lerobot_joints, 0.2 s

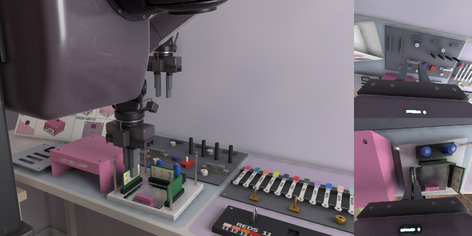R joints 101 -8 -122 113 -55 -2 21, 269 49 53, 0 0 -100, 10 -99 0, 3. L joints 115 24 -126 84 -66 25 -23, 554 159 188, 0 -1 -100, 15 -99 1, 26. Torso joints 740. Base. Camera -236 -415 375, 81 53 -27, 55 -83 1
{"right_j1.pos": 101.4, "right_j2.pos": -8.4, "right_j3.pos": -122.1, "right_j4.pos": 112.7, "right_j5.pos": -54.7, "right_j6.pos": -2.0, "right_j7.pos": 21.4, "right_grip.pos": 3, "left_j1.pos": 114.8, "left_j2.pos": 23.8, "left_j3.pos": -126.4, "left_j4.pos": 84.4, "left_j5.pos": -66.0, "left_j6.pos": 24.9, "left_j7.pos": -22.7, "left_grip.pos": 24, "t1.pos": 739.9, "forward.pos": 0.0, "left.pos": 0.0, "turn_left.pos": 0.0}

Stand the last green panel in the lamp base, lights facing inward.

{"right_j1.pos": 100.3, "right_j2.pos": -8.6, "right_j3.pos": -123.1, "right_j4.pos": 111.9, "right_j5.pos": -54.0, "right_j6.pos": -2.6, "right_j7.pos": 20.8, "right_grip.pos": 0, "left_j1.pos": 114.7, "left_j2.pos": 23.7, "left_j3.pos": -126.4, "left_j4.pos": 84.2, "left_j5.pos": -66.0, "left_j6.pos": 25.0, "left_j7.pos": -22.8, "left_grip.pos": 24, "t1.pos": 739.4, "forward.pos": -0.1, "left.pos": -0.1, "turn_left.pos": 0.0}
